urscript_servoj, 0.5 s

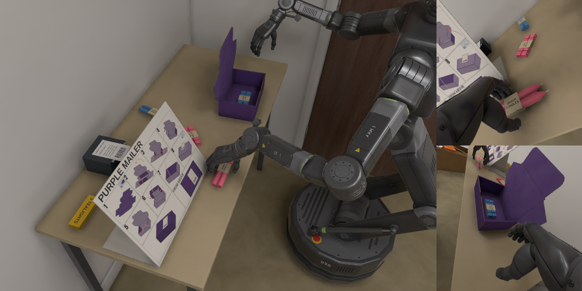R joints 55 27 -32 64 70 -80 -49, 590 -207 914, 0 0 -100, 44 90 0, 76, tips 15 1 124, 21 92 125, 4 92 125, -13 93 121, -28 94 107. L joints 16 63 -31 97 36 -51 44, 463 432 803, 0 0 -100, -98 -22 0, 59, tips 15 -9 124, 21 -83 125, 4 -83 125, -12 -83 122, -28 -82 109. Torso joints 330. Base. Camera 92 1179 1769, 33 -62 -71, -88 -48 1
servoj([0.9527, 0.4687, -0.5505, 1.1112, 1.2259, -1.4018, -0.8632]) # right
rq_move(54) # right
set_thumb([0.015, 0.001, 0.124]) # right
set_index([0.021, 0.092, 0.125]) # right
set_middle([0.004, 0.092, 0.125]) # right
set_ring([-0.013, 0.093, 0.121]) # right
set_little([-0.028, 0.094, 0.107]) # right
servoj([0.2753, 1.0915, -0.5431, 1.6923, 0.6327, -0.8879, 0.7695]) # left
rq_move(100) # left
set_thumb([0.015, -0.009, 0.124]) # left
set_index([0.021, -0.083, 0.125]) # left
set_middle([0.004, -0.083, 0.125]) # left
set_ring([-0.012, -0.083, 0.122]) # left
set_little([-0.028, -0.082, 0.109]) # left
set_torso([0.330])
set_base([0.000, 0.000, 0.0000])

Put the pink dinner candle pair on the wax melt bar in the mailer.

set_ring([-0.013, 0.093, 0.122]) # right
set_little([-0.028, 0.094, 0.108]) # right
servoj([0.2695, 1.0779, -0.5475, 1.6770, 0.6159, -0.8738, 0.7709]) # left
rq_move(141) # left
set_thumb([0.015, -0.017, 0.124]) # left
set_index([0.021, -0.074, 0.126]) # left
set_middle([0.004, -0.073, 0.125]) # left
set_ring([-0.013, -0.074, 0.122]) # left
set_little([-0.028, -0.072, 0.109]) # left
set_base([0.000, 0.000, -0.0001])
